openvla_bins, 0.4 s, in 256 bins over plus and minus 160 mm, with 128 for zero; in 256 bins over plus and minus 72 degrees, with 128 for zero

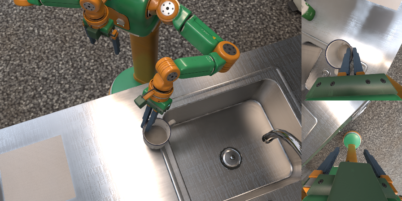R -149 -180 973, 0 36 93, -90 -41 16, 80. L -14 80 936, -26 70 66, -77 -57 30, 7. Camera 1925, 0 -36 -93

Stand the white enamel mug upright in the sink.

128 128 128 128 128 128 255 202 136 142 128 122 111 0
